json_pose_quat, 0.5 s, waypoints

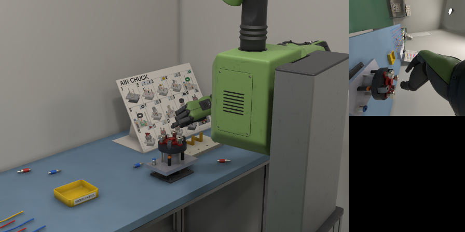R 432 -223 189, 78 15 -61, 0 97 24, 19, tips 15 23 124, 15 71 125, 6 44 74, -10 40 66. Base. Camera -526 1095 778, 56 -76 -32, -80 -59 0
{"arm": {"position": [0.432, -0.223, 0.189], "rotation": [0.426, 0.053, 0.896, 0.110], "gripper": 0.019, "thumb": [0.015, 0.023, 0.124], "index": [0.015, 0.071, 0.125], "middle": [0.006, 0.044, 0.074], "ring": [-0.010, 0.040, 0.066]}, "base": [0.000, 0.000, 0.000]}

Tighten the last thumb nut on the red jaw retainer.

{"arm": {"position": [0.421, -0.221, 0.173], "rotation": [0.638, 0.059, 0.767, -0.043]}}
